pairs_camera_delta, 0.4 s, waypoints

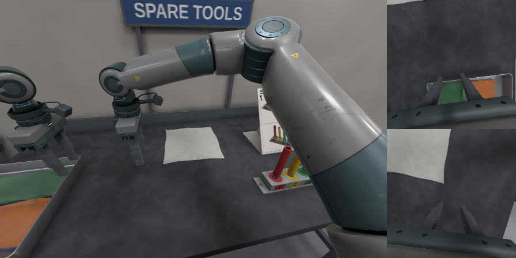R -185 91 501, -2 82 57, 18 56 -81, 55. L -408 114 466, -1 82 57, 18 56 -81, 55. Base. Head -11 32. Camera 449, 0 -85 -53

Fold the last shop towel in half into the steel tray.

R: position x=+77 y=-31 z=+54 rotation rx=-0.9 ry=+0.6 rz=+0.4 grip=+3 | L: position x=+77 y=-34 z=+56 rotation rx=-1.0 ry=+0.6 rz=+0.4 | base forward=+0 left=+0 turn_left=+0.0
